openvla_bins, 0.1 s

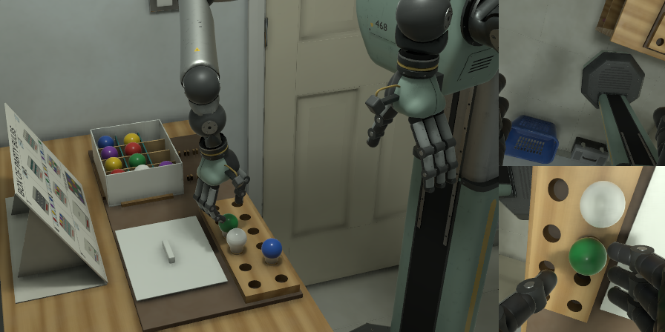R -50 87 1612, 15 79 60, -79 46 -41, 45, tips 0 -32 145, 23 31 146, 0 31 146, -23 31 146. L 246 -14 1140, 0 86 51, -55 -42 72, 126, tips 0 76 145, 23 -74 147, 0 -74 147, -23 -74 147. Base. Camera 1014, 0 -86 -51

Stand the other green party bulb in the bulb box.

128 134 132 127 127 129 92 128 128 128 128 128 128 128 128 128 128 128 128 128 128 128 128 128 128 255 128 128 128 128 128 128 128 128 128 128 128 128 128 128 128
